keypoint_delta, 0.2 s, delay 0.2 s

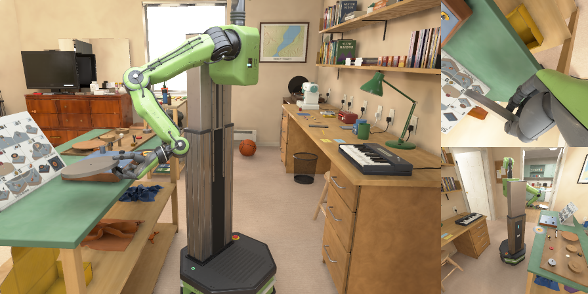R -353 328 977, -89 -33 -30, -30 94 -14, 10, tips 16 34 124, 25 59 125, 5 60 125, -10 43 55. Base. Camera 475, 0 27 96, 100 0 0

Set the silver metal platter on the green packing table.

R490559481486507557491488563t501523491i498489497m500488495r500500500
